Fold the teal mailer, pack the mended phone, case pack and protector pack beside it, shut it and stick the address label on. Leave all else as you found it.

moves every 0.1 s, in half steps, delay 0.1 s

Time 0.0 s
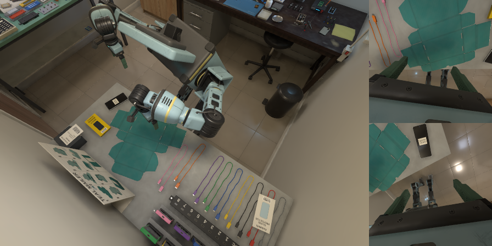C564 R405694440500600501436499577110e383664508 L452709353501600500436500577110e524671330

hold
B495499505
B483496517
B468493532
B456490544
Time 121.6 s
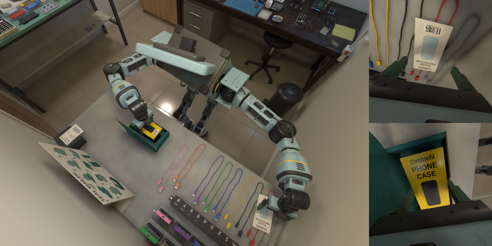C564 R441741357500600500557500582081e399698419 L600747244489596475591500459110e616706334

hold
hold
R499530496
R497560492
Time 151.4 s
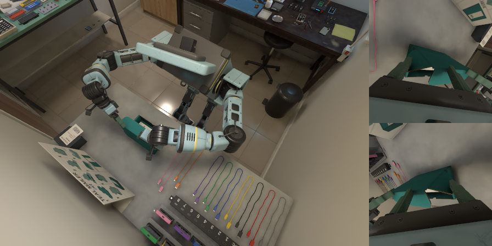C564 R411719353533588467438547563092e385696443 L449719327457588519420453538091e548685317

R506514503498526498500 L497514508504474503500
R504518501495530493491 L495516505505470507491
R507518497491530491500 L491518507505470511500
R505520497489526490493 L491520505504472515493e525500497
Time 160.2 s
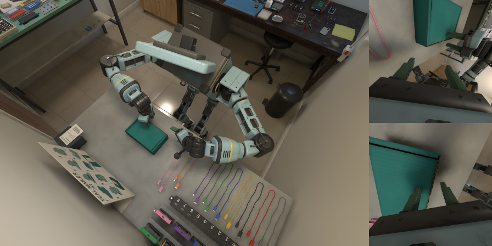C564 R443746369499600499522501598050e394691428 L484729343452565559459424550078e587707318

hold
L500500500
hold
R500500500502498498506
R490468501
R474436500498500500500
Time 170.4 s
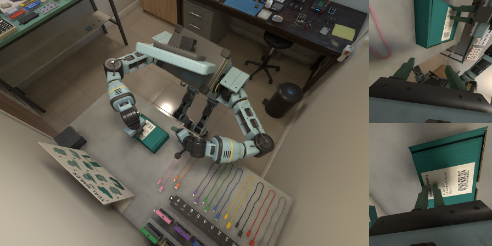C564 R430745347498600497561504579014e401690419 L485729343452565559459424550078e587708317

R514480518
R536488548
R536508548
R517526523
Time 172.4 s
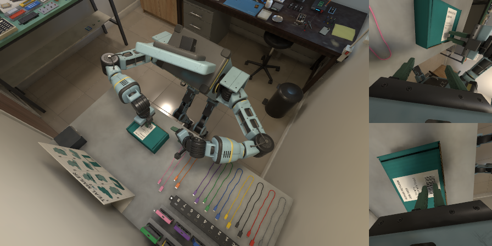C564 R442743362498600497561504579014e397686425 L485729343452565559459424550078e587707318

R500496500500500500540
R500474500500500500540
R495450503500500500540
R478440523500500500540
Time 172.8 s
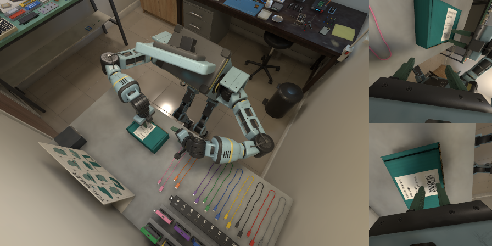C564 R442740362498600497561504579036e397685425 L485729343452565559459424550078e587707318

R455442546500500500536
R438456564
R431470571
R427474574e463494590
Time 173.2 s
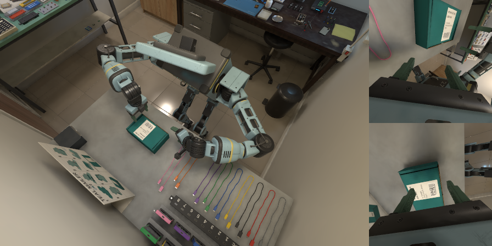C564 R431729373498600496561504579079e392681436 L485729343452565559459424550078e587707318

R427474574
R426476576
R432478569
R458486542
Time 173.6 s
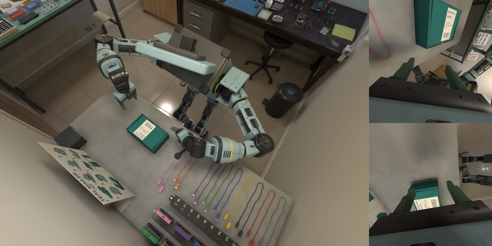C564 R415723389498600496561504579079e384681457 L485729343452565559459424550078e587707318

R486496514
hold
hold
hold
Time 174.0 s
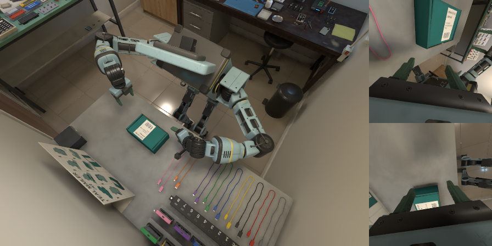C564 R412722393498600497561504579079e383682464 L485729343452565559459424550078e587707318

hold
hold
hold
hold
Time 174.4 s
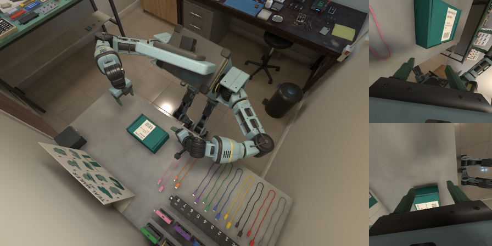C564 R412722393498600497561504579079e383682463 L485729343452565559459424550078e587707318

hold
hold
hold
hold
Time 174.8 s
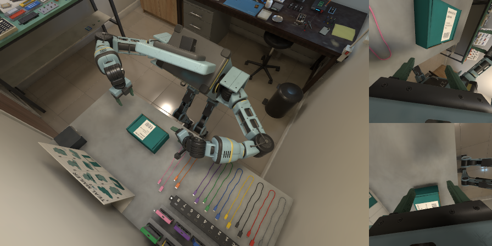C564 R412722393498600497561504579079e383682463 L485729343452565559459424550078e587707318

done
